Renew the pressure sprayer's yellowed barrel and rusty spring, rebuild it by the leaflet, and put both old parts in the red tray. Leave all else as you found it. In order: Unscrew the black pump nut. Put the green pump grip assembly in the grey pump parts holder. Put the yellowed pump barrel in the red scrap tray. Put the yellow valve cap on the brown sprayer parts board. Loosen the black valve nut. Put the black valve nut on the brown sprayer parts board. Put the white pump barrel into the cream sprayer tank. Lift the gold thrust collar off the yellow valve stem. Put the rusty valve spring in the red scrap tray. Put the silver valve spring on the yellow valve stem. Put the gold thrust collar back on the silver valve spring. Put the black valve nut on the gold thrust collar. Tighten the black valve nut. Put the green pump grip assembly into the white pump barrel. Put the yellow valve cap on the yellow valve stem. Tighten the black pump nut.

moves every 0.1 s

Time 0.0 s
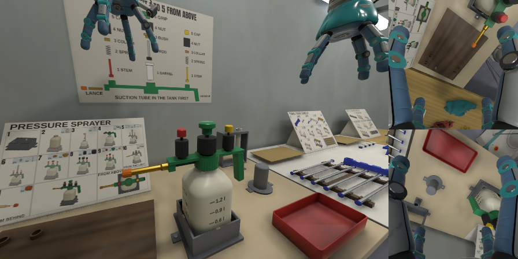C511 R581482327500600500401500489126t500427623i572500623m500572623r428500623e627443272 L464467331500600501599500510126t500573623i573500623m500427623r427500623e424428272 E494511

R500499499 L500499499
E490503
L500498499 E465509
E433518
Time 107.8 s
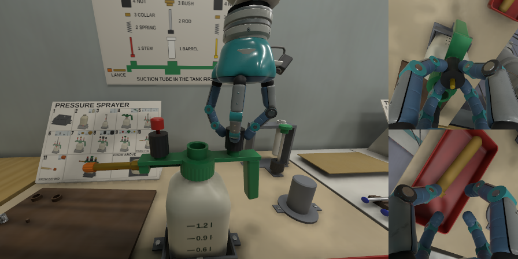C517 R587551276455589504510500600043t500471623i528500623m500528623r472500623e649461227 L522515301500600500597500475024t500518623i519500623m500480622r481500622e451445291 E502517

L498497499500445500500
L498497499501445500500
L499497498501444501500
L499497498500444501500e506485492
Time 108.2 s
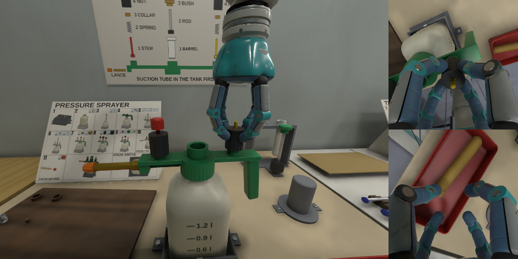C517 R587551276455589504510500600043t500471623i528500623m500528623r472500623e649461227 L522515301500600500590499544024t500518623i519500623m500480622r481500622e453441289 E502517

L499497498500445500500
L499497498500445500500
L499497498500445500500
L499497498500445501500
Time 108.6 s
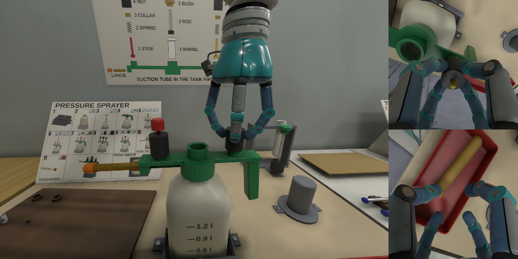C517 R587551276455589504510500600043t500471623i528500623m500528623r472500623e649462228 L521515301501600500520500598024t500518623i518500623m500480622r481500623e455435286 E502517

L499496498500445501500e510483487
L500496498500445500500
L500495498501444500500
L500495498500445500500
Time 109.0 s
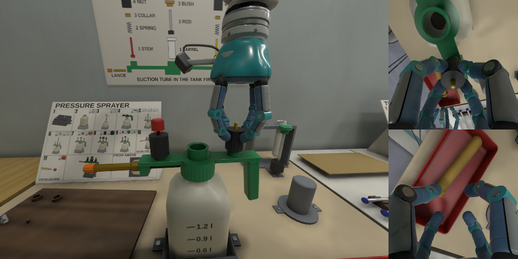C517 R587551276455589504510500600043t500471623i528500623m500528623r472500623e649462228 L521515301500600500450500587024t500518623i518500623m500480622r481500623e460429280 E502517

L500494499500445500500
L500497500500449501500
L500497500500468500500
L500497499500488500500
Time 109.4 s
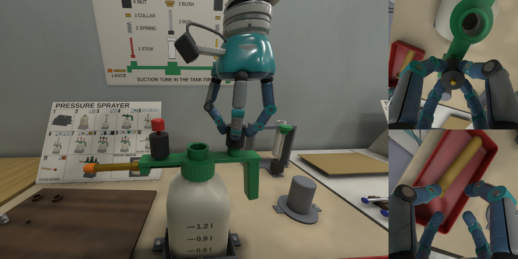C517 R587551276455589504510500600043t500471623i528500623m500528623r472500623e649462228 L521514301500600500404500529024t500518623i519500623m500480622r481500623e464424275 E502517

hold
hold
hold
L500494499
L500488499
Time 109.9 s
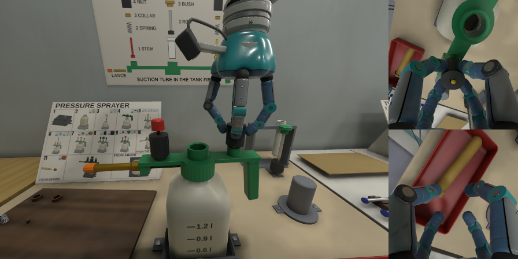C517 R587551276455589504510500600043t500471623i528500623m500528623r472500623e649462228 L521513301500600500403500525024t500518623i519500623m500480622r481500623e464424275 E502517

L500480500
L500474500
L498472499
L494474500
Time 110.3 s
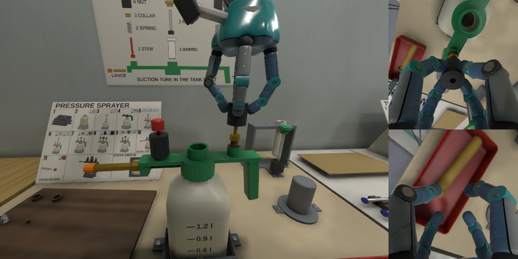C517 R587551276455589504510500600043t500471623i528500623m500528623r472500623e649462228 L521504301500600500403500525024t500518623i519500623m500480622r481500623e461420273 E502517

L479480504
L463486508
L449492511
L441496512
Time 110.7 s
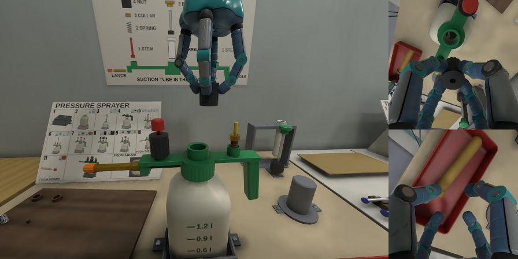C517 R587551276455589504510500600043t500471623i528500623m500528623r472500623e649462228 L507497304500600500403500525024t500518623i519500623m500480622r481500623e448415272 E502517

L439503513500501500500
L441512512
L444524512
L449534511
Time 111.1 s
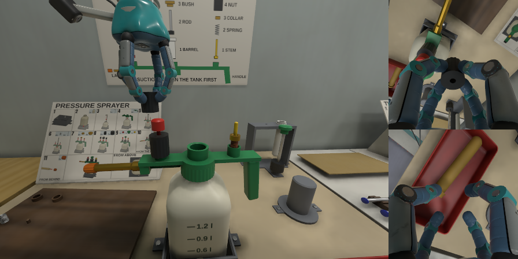C517 R587551276455589504510500600043t500471623i528500623m500528623r472500623e649462228 L482503310501600500403501526024t500518623i519500623m500480622r481500623e429415274 E502517

L453539510500501501500
L454540509e467525514
L454541509500501500500e459533515
L453542509e457538513
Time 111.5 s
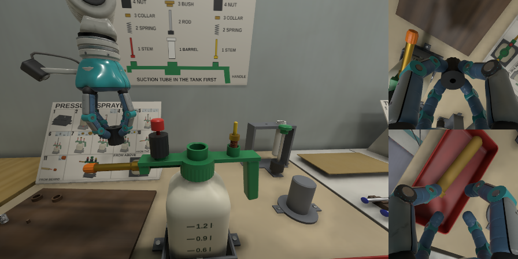C517 R587551276455589504510500600043t500471623i528500623m500528623r472500623e649462228 L461521315500600500404500527024t500518623i519500623m500480622r481500623e414425279 E502517

L455543509e462538510
L458545508500501501500e468538508
L468550506m501519490e479539510
L479555504e488543513
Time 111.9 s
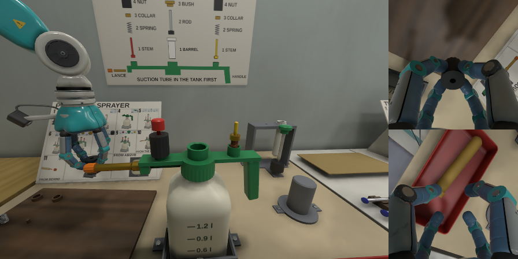C517 R587551276455589504510500600043t500471623i528500623m500528623r472500623e649462228 L444541319500600500404500529024t500518623i519500623m500480622r481500623e401442283 E502517

L490555502
L497549500
L500538499
L500527499
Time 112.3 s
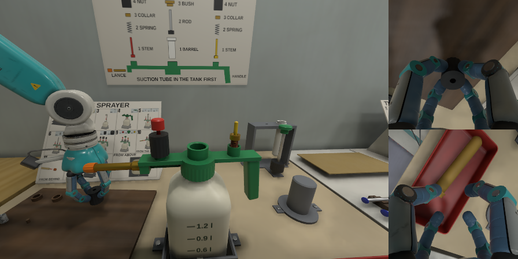C517 R587551276455589504510500600043t500471623i528500623m500528623r472500623e649462228 L442562319500600499404500528024t500518623i519500623m500480622r481500623e402456289 E502517

L500516499
L500508499
L500503500
hold
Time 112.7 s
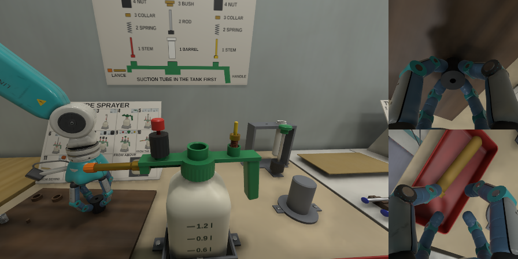C517 R587551276455589504510500600043t500471623i528500623m500528623r472500623e649462228 L442568319500600500404500528024t500518623i519500623m500480622r481500623e403460290 E502517

hold
L500498499
R501497501 Lt500491496i485499493m501514493r514499494
R508491508499502499500 Lt500497499i495500498m500505498r505500498
R517484517498505497500 Lt500501500i501500500m500499500r499500500
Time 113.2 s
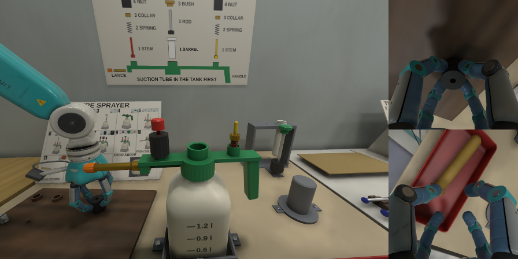C517 R589549278455589504511501599043t500471623i528500623m500528623r472500623e649461227 L442568319500600500404500528025t500518623i519500623m500480623r481500623e403460290 E502517

R526476527496509495500 Lt500502500i502500500m500498500r498500500
R532469534494512493500 Lt500503500i503500500m500497500r497500500
R536465538493515492500 Lt500504500i504500500m500497500r496500500
R537464539493516491500 Lt500507500i507500500m500493500r493500500
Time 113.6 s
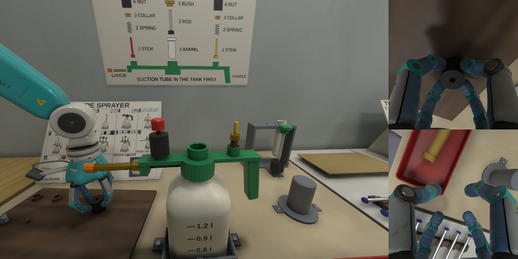C517 R602537291464593504528507596043t500471623i528500623m500528623r472500623e649458228 L442568319500600500404500528032t500522623i522500623m500476623r477500623e403460290 E502517

R537464539493517491500 Lt500507500m500495500
R537464539494518490500 L500497499
R537464539495519490500 L500487499500501500500
R537463540495519490500e490496529 L500475500i501500500
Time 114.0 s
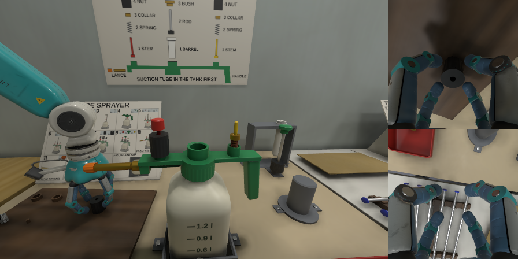C517 R618522308478598502553510584043t500471623i528500623m500528623r472500623e646457237 L442566319500600500404500529043t500528623i528500623m500472623r472500623e402459290 E502517

R538463540496518490500e487494533 L500462500500502500500
R537464539497517490500 L502452499500505500500
R538464539498517490500 L506443497500507500500
R537465538498516490500 L512439495500508500500
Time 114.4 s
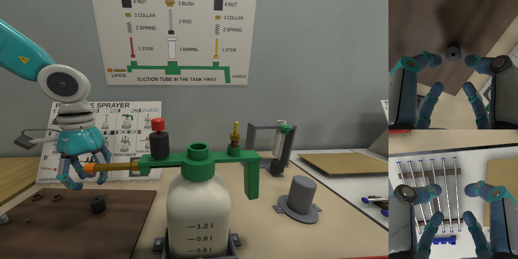C517 R634507325491600501574506567043t500471623i528500623m500528623r472500623e640456252 L443547319500600500406500535044t500529623i528500623m500472623r472500623e398447284 E502517

R532469533499512492500 L523441491500509500500
R525476526500509494500 L533447488500510500500e512471492
R515486515 L540449485499510500500e519472495
R506495504 L542451484499509500500
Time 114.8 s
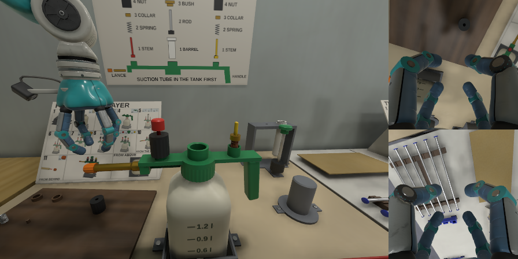C517 R645497336499600500583501555043t500471623i528500623m500528623r472500623e630454266 L455524314500600500412500548044t500529623i528500623m500472623r472500623e402434280 E502517

L542451484500509500500
R501499499500500499500 L540453484500508500500
R500499499 L535459487500506500500
L529466489500505499500
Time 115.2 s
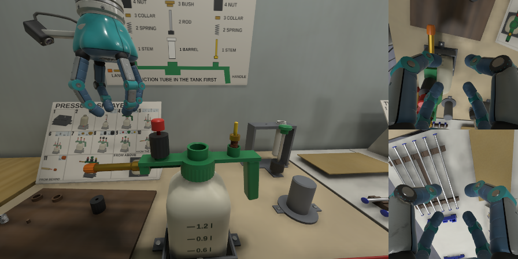C517 R645497336500600500583500555043t500471623i528500623m500528623r472500623e629454266 L472504308500600501418499558044t500529623i528500623m500472623r472500623e411425278 E502517

R500498499 L516481493
L505493497
hold
hold
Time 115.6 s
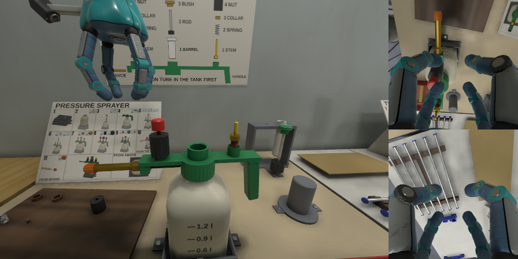C517 R645497336500600500583500555043t500471623i528500623m500528623r472500623e630454266 L476500306500600500420500560044t500529623i528500623m500472623r472500623e414423277 E502517

B500500501
B500500509
B500500524
R499499500 B500500541
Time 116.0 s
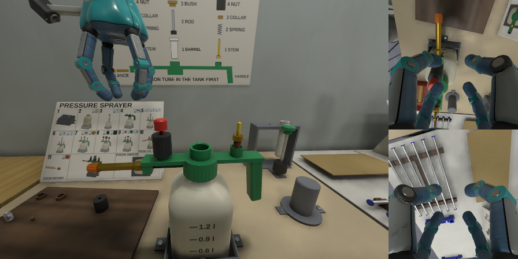C517 R645497336500600500583500555043t500471623i528500623m500528623r472500623e629454266 L476500306500600500420500560044t500529623i528500623m500472623r472500623e413423277 E502517

R498498500 L498498499 B500502554
R498499501 B500503562
R499499501 B500505568
B500507568
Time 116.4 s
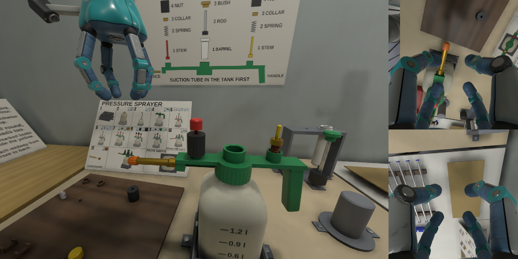C517 R645497337500600500583500555043t500471623i528500623m500528623r472500623e629455267 L476499306500600500420500560044t500529623i528500623m500472623r472500623e413423277 E502517

B500510561
B500512552
B500514540
B500516524
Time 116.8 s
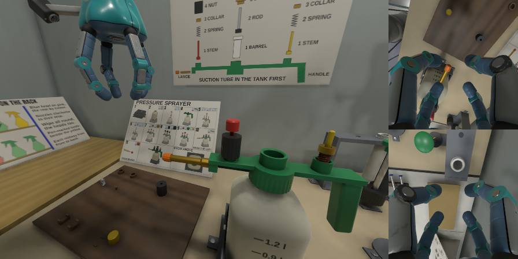C517 R645497337500600500583500555043t500471623i528500623m500528623r472500623e629454268 L476500306501600500420500560044t500529623i528500623m500472623r472500623e413423276 E502517

R501499498
R501498496
hold
hold
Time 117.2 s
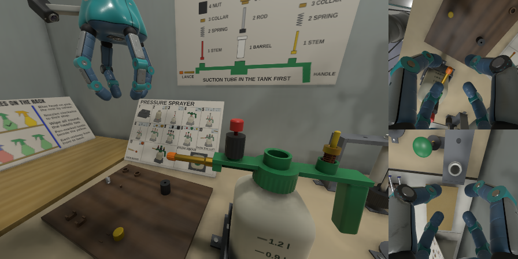C517 R645497336500600500583500555043t500471623i528500623m500528623r472500623e629454266 L476499306500600500420500560044t500529623i528500623m500472623r472500623e413423277 E502517

R500499500
L501499499
hold
hold
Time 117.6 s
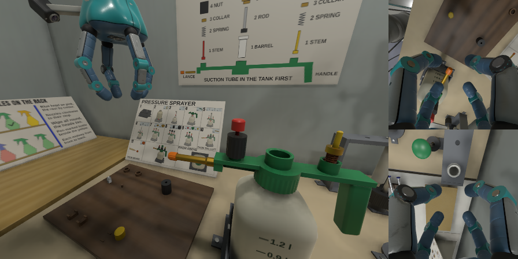C517 R645497336500600500583500555043t500471623i528500623m500528623r472500623e629454266 L476499306500600500420500560044t500529623i528500623m500472623r472500623e413423277 E502517

hold
hold
B500500500 E495500
E474500
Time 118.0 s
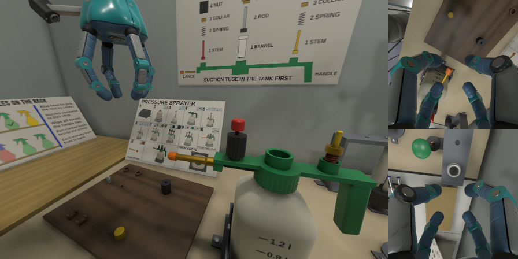C517 R645497336500600500583500555043t500471623i528500623m500528623r472500623e629454266 L476500306500600500420500559044t500529623i528500623m500472623r472500623e413423276 E502517

E444500
R502498498 L501499500 E419500
R502500500 E412500
R502499498 L501498500 E428500
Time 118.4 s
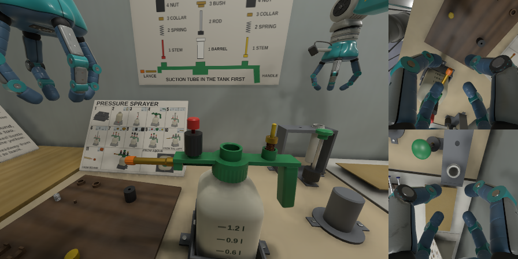C517 R609497371500600500564500576043t500471623i528500623m500528623r472500623e613454299 L455500296500600500406500535044t500529623i528500623m500472623r472500623e403423250 E485517

hold
L501498498
R499499500 L500499499
hold
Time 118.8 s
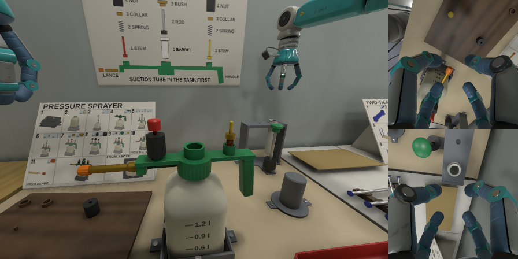C517 R586497385500600500552500585043t500471623i528500623m500528623r472500623e601454315 L445499288500600501402500520044t500529623i528500623m500472623r472500623e400423235 E477517

R499498499
R499498499 L500498498
hold
R499504500500501500500 L500499499
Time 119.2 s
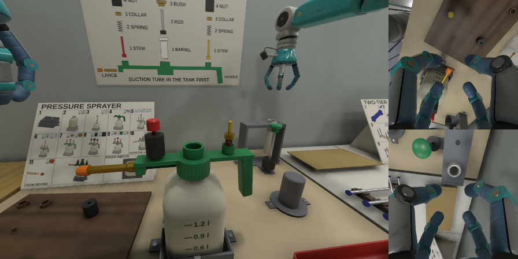C517 R585497385500600500552500585043t500471623i528500623m500528623r472500623e601454315 L445499287500600501402500520044t500529623i528500623m500472623r472500623e400423234 E477517

R499514499500503500500 L500499499
R499525499500505500500
R499534500500507500500
R498535500500507501500
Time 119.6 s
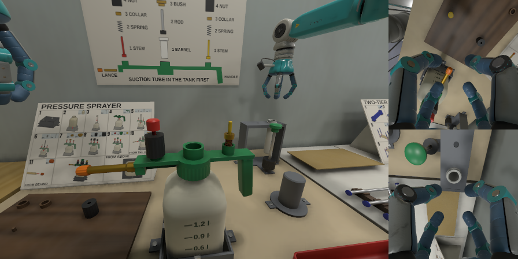C517 R584507386500600500558500581043t500471623i528500623m500528623r472500623e602459315 L445499287500600501402500520044t500529623i528500623m500472623r472500623e400423234 E477517

R498528500501506501500
R499517499501504500500
R500507499
hold
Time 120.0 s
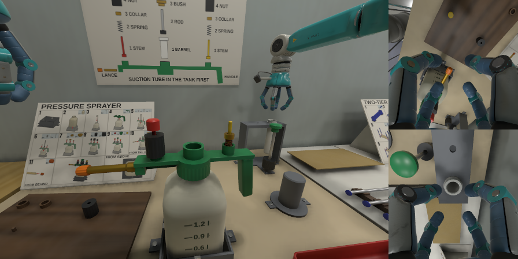C517 R584516386500600500563500578043t500471623i528500623m500528623r472500623e603462316 L445499287500600501402500520044t500529623i528500623m500472623r472500623e400423234 E477517

hold
hold
R501507498
R501516498
